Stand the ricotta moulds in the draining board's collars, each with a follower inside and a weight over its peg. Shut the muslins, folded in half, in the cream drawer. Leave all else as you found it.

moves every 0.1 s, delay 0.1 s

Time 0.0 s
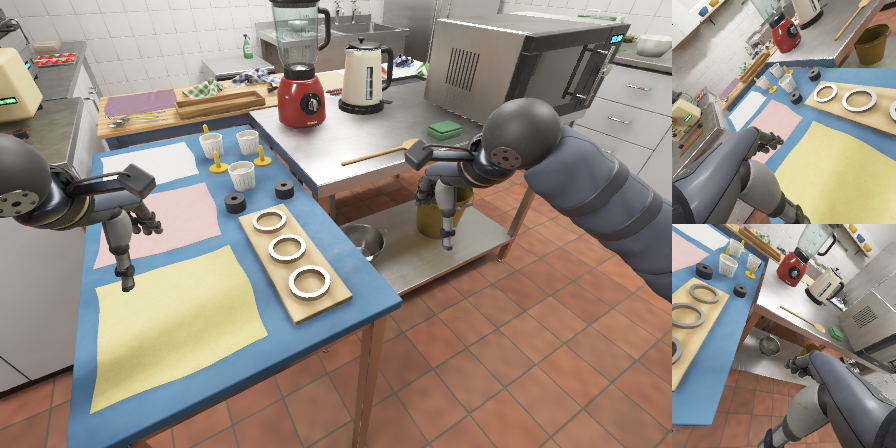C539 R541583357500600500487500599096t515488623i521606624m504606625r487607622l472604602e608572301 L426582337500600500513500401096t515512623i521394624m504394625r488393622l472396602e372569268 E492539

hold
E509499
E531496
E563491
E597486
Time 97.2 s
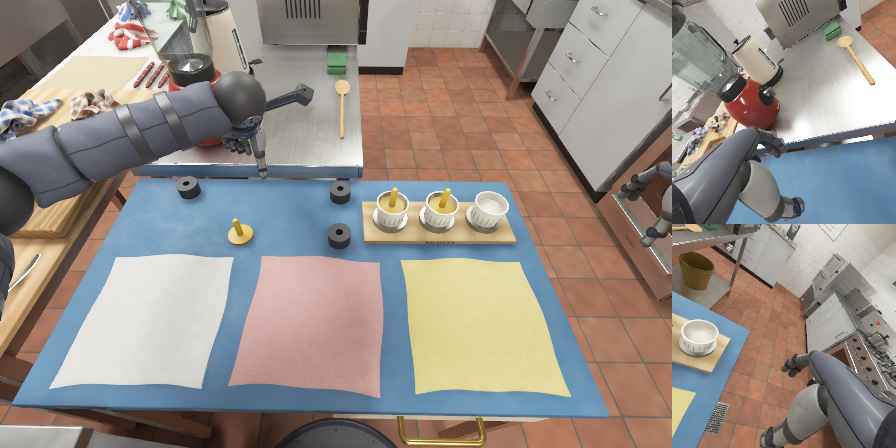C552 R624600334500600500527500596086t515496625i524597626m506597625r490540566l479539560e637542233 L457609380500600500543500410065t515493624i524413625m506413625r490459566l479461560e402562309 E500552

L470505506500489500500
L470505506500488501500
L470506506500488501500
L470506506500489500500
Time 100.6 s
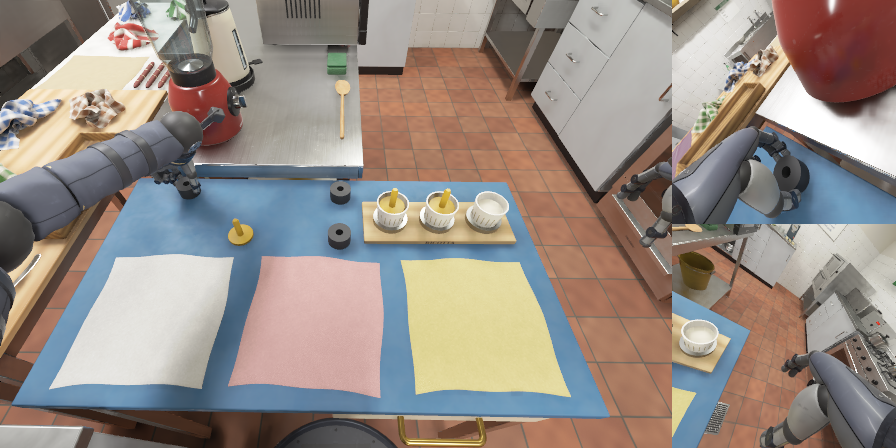C552 R624600334500600500527500596086t515496625i524597626m506597625r490540566l479539560e637542233 L409636390500600500586500449045t515483625i523423625m506423626r490459566l479461560e398572304 E500552

Lt501483497i500509499m500508497r500500497l500500497
Lt502477495i499512498m500512496l501500497
Lr500500497
Lt502477495i499513498m500512497r500500497l501499498
L500500500r500500497l500500498
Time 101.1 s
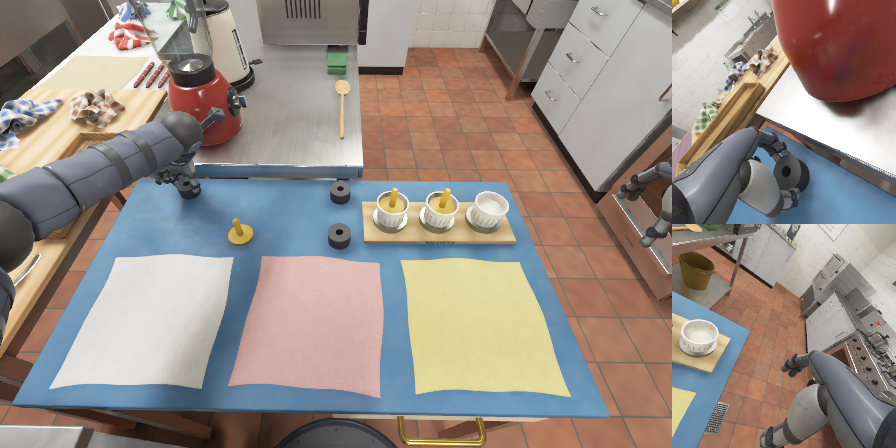C552 R624600334500600500527500596086t515496625i524597626m506597625r490540566l479539560e637542233 L409636390500600500586500449042t515481624i524424625m506425625r490459563l479461557e398572304 E500552

Lr500500497l500500498
Lr500500497l500500498
hold
Lr500499497l500499498
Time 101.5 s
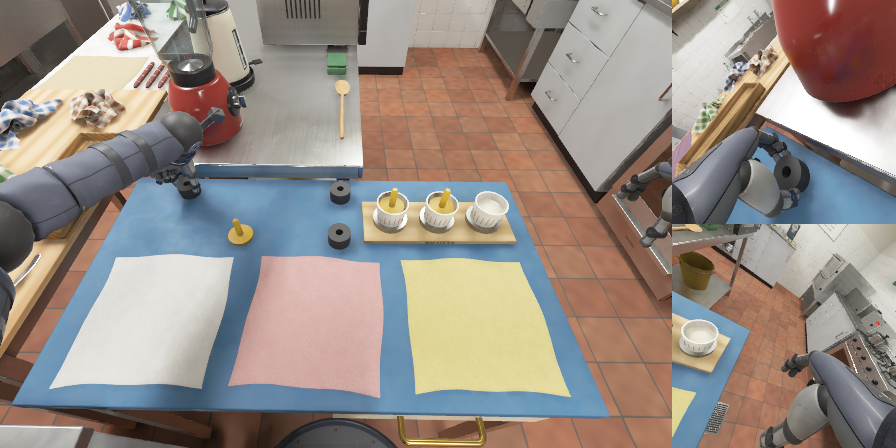C552 R624600334500600500527500596086t515496625i524597626m506597625r490540566l479539560e637542233 L409636390500600500586500449041t515482624i524425626m506426625r490459559l479460554e398572304 E500552

hold
L500501500
Lt503476495r499499499l500499499
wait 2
L500494500e499494502
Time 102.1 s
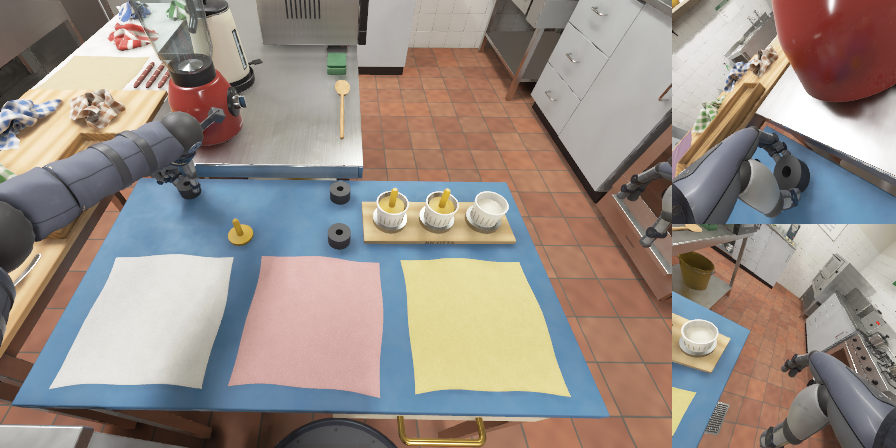C552 R624600334500600500527500596086t515496625i524597626m506597625r490540566l479539560e637542233 L409636390500600500586500449041t515481624i524425626m506425625r490458556l478458551e398572304 E500552

L500487500
L500476501
L501469499
L505463498500501500500
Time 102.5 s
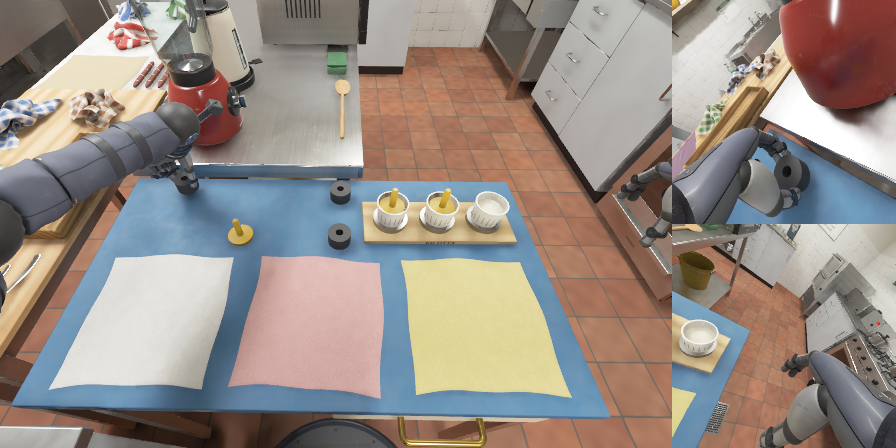C552 R624600334500600500527500596086t515496625i524597626m506597625r490540566l479539560e637542232 L409630390500600500586500449041t516481625i524425626m506425625r490458556l478458551e397570304 E500552

L510463497500503500500
L518468495500506500500
L524474493500507500500e497488500
L527480492500508500500e498490500
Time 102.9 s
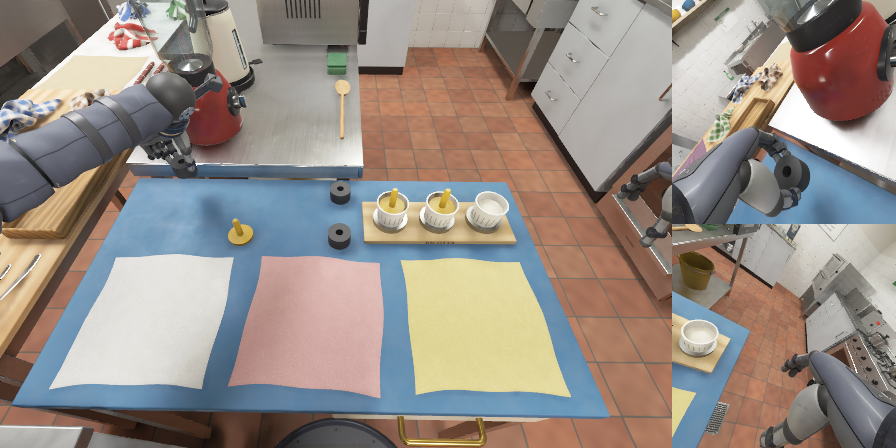C552 R624600334500600500527500596086t515496625i524597626m506597625r490540566l479539560e637542233 L416615388500600500582500443041t516481625i524425626m506425625r490458556l478458551e394563304 E500552

L529484492500509500500e500493501
L530488493500510500500e502496502
L531491493500510500500e503498502
Re500503499 L530493493500510500500e504498503
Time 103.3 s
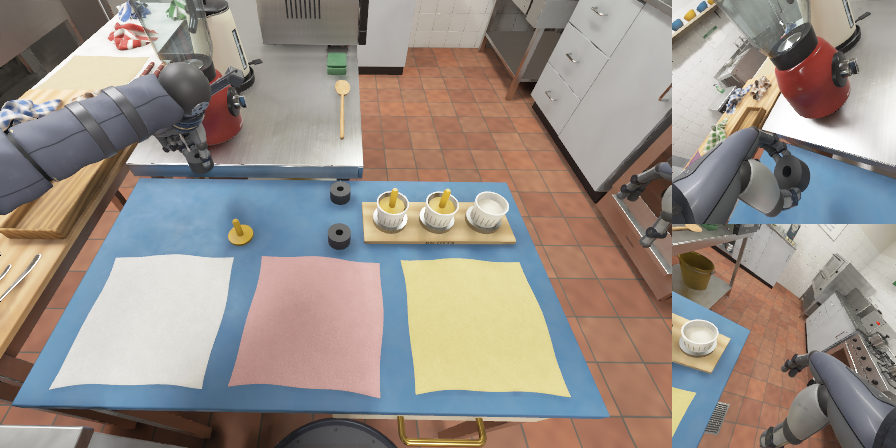C552 R624600334500600500527500596086t515496625i524597626m506597625r490540566l479539560e637542233 L427611385500600500575500433041t516481625i524425626m506425625r490458556l478458551e394562304 E500552

L530493493500511500500e505499504
L530492494500511500500e505497504
L530492494500511499500
L529493494500511499500
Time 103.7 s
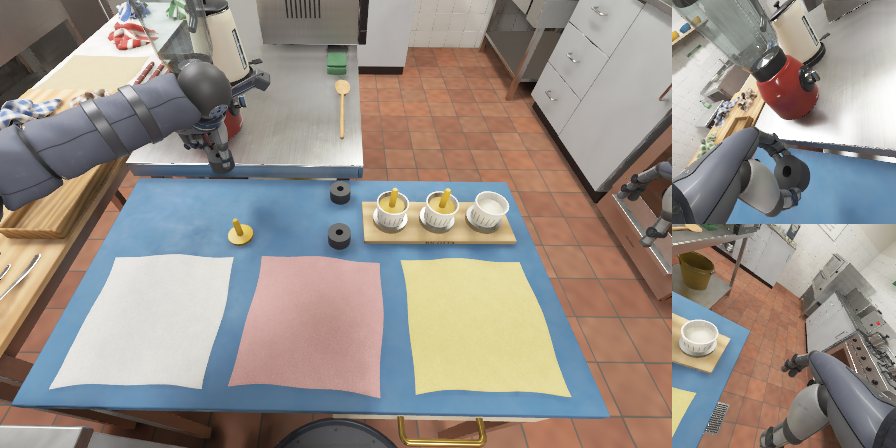C552 R624600334500600500527500596086t515496625i524597626m506597625r490540566l479539560e637542233 L440608382500600500563500422041t516481625i524425626m506425625r490458556l478458551e396561306 E500552

L529494494500511500500
L530494494500511500500
L530494494500511500500
L529494494500511500500
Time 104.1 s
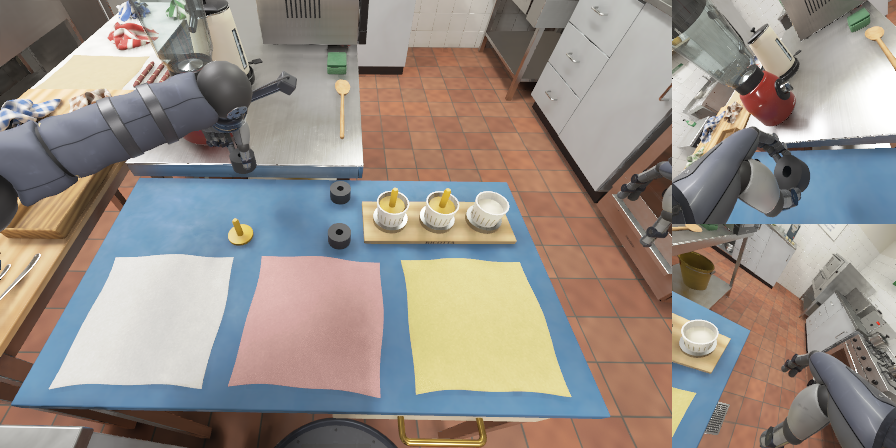C552 R624600334500600500527500596086t515496625i524597626m506597625r490540566l479539560e637542232 L454606379500600500548500412041t516481625i524425626m506425625r490458556l478458551e401560308 E500552

L529495495500511500500e510497506
L529495495500511499500e510496506
L529495494500511499500e512497507
L529496494500511500500t503477494i498513497r500499499e511498506
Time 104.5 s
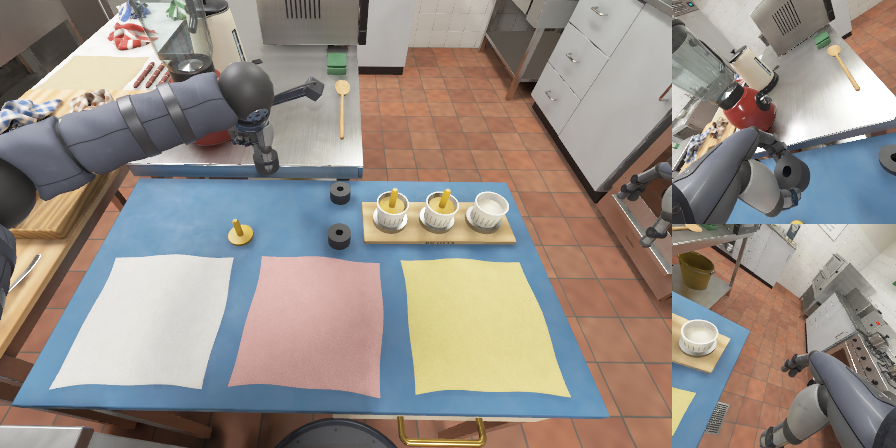C552 R624600334500600500527500596086t515496625i524597626m506597625r490540566l479539560e637542232 L465605377500600500535500406041t516481625i524425626m506425625r490458556l478458551e404560310 E500552

L529496495500511500500e512499506
L529496495500511500500e513500506
L529496495500511500500e513499506
L529496494500511500500e514499506
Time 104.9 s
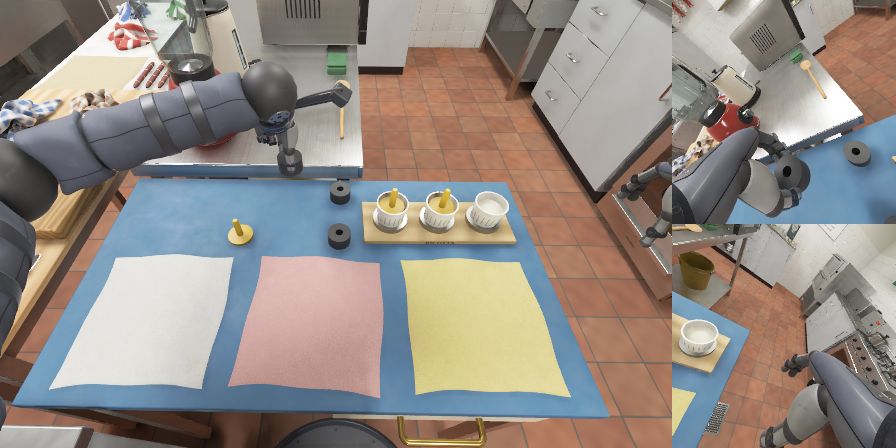C552 R624600334500600500527500596086t515496625i524597626m506597625r490540566l479539560e637542233 L479603375500600500517500401041t517481624i524425625m506426625r490457556l478458551e410559314 E500552

L529496494500511499500e512498505
L529497494500511499500
L529497495500511500500
L530497494500511500500
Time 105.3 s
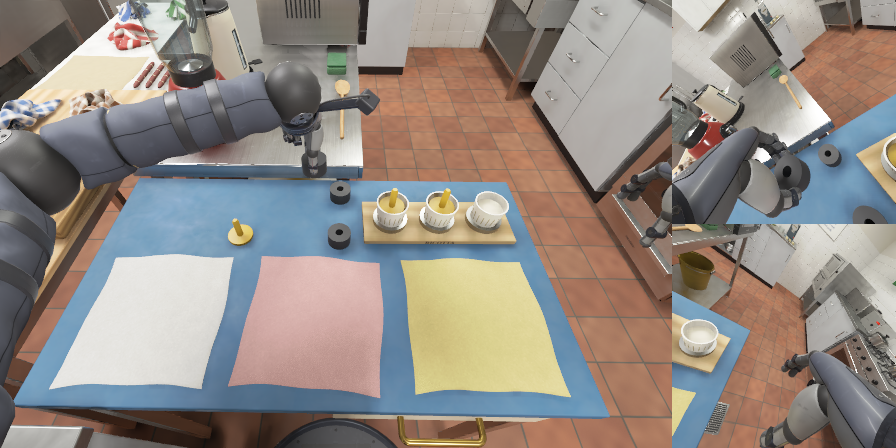C552 R624600334500600500527500596086t515496625i524597626m506597625r490540566l479539560e637542233 L490603373500600500503500400041t517481624i524425625m506426625r490457556l478458551e415559315 E500552

L530497494501511500500
L529498494501511499500
L530498494500511499500
L529498493500510500500e519496505
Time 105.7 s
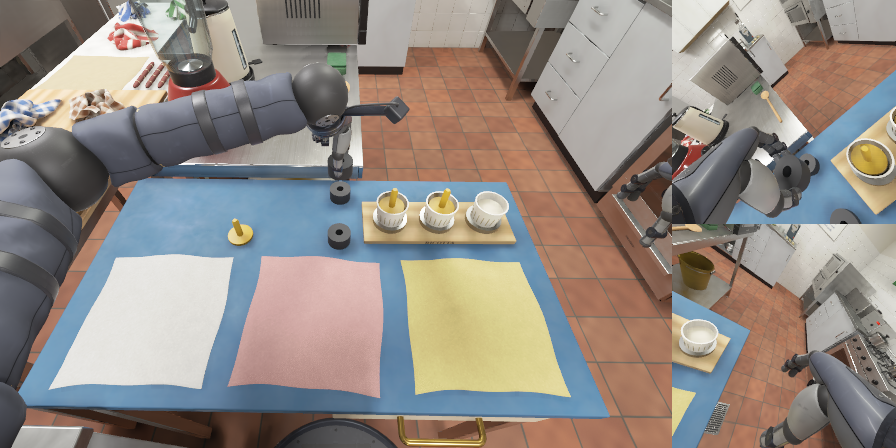C552 R624600334500600500527500596086t515496625i524597626m506597625r490540566l479539560e637542233 L502602371500600500486500401041t517481624i524425625m506426625r490457556l478458551e422560317 E500552

L530498493500510500500
L529498494500510500500t501477494m500510497
L529498493500510499500
L526499494500509499500
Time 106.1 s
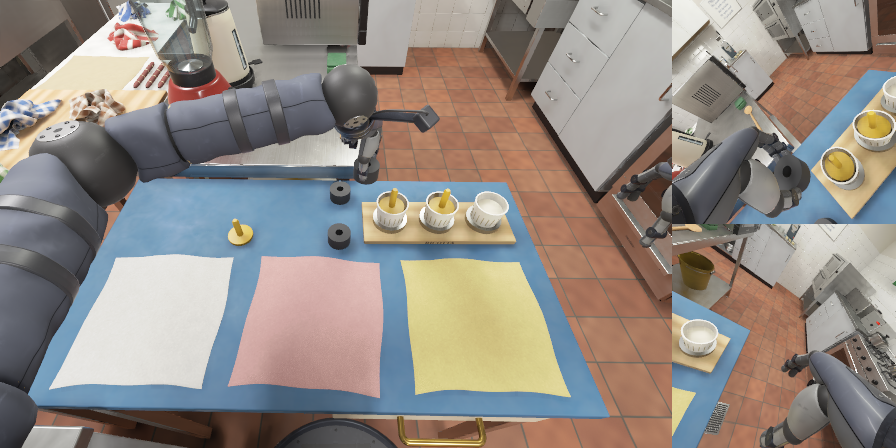C552 R624601334500600500527500596086t515496625i524597626m506597625r490540566l479539560e636542233 L517602368500600500470500405041t516481624i524425625m506426625r490457556l478458551e431559319 E500552

L524500494500508500500
L521501494500506500500
L520502494501506500500
L515504495501505500500
